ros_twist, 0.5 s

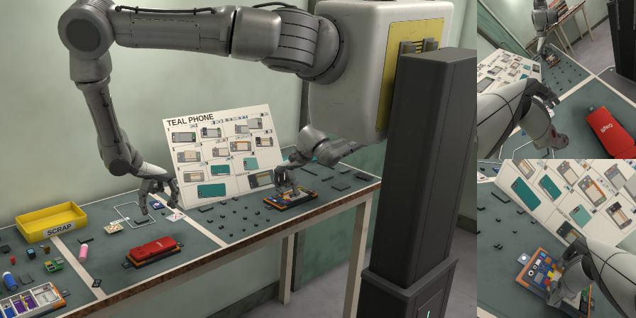R 398 -132 25, -15 2 -99, 99 -3 -15, 15, tips 16 29 122, 17 74 124, 7 47 80, -11 43 71. L 476 311 97, 0 0 -100, 3 100 0, 63, tips 12 -11 134, 25 -91 135, 6 -90 135, -11 -43 72. Base. Camera -518 901 697, 69 -62 -37, -66 -75 2

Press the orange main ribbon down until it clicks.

right_twist: {linear: {x: -0.005, y: -0.002, z: 0.017}, angular: {x: -0.01, y: 0.00, z: 0.00}}
right_gripper: {position: 0.018}
right_thumb: {thumb_x: 0.000, thumb_y: 0.000, thumb_z: 0.000}
right_index: {index_x: 0.000, index_y: -0.005, index_z: -0.002}
right_middle: {middle_x: 0.000, middle_y: 0.000, middle_z: 0.000}
right_ring: {ring_x: 0.000, ring_y: 0.000, ring_z: 0.000}
left_twist: {linear: {x: 0.000, y: 0.000, z: 0.000}, angular: {x: 0.00, y: 0.00, z: 0.00}}
left_gripper: {position: 0.064}
left_thumb: {thumb_x: 0.000, thumb_y: 0.000, thumb_z: 0.000}
left_index: {index_x: 0.000, index_y: 0.000, index_z: 0.000}
left_middle: {middle_x: 0.000, middle_y: 0.000, middle_z: 0.000}
left_ring: {ring_x: 0.000, ring_y: 0.000, ring_z: 0.000}
cmd_vel: {linear: {x: 0.000, y: 0.000}, angular: {z: 0.000}}
